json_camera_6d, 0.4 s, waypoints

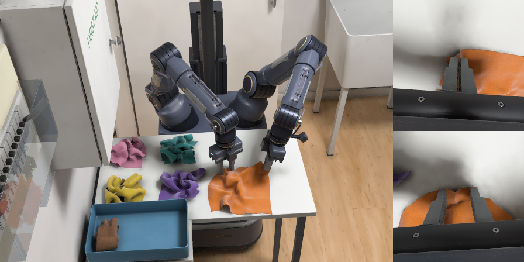R 106 135 1764, 6 75 66, 85 -38 36, 33. L 245 121 1727, -20 74 64, 3 66 -75, 2. Base. Camera 2169, -5 -75 -66
{"right": {"position": [0.106, 0.135, 1.764], "rotation": [-0.521, -0.540, 0.661, 0.852, -0.381, 0.360], "gripper": 0.033}, "left": {"position": [0.245, 0.121, 1.727], "rotation": [0.979, 0.130, 0.155, 0.032, 0.658, -0.752], "gripper": 0.002}, "base": [0.000, 0.000, 0.000]}

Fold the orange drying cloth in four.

{"right": {"position": [0.105, 0.138, 1.766], "rotation": [-0.521, -0.541, 0.660, 0.852, -0.380, 0.360], "gripper": 0.029}, "left": {"position": [0.244, 0.121, 1.727], "rotation": [0.980, 0.130, 0.154, 0.030, 0.658, -0.752], "gripper": 0.000}, "base": [0.000, 0.000, 0.000]}
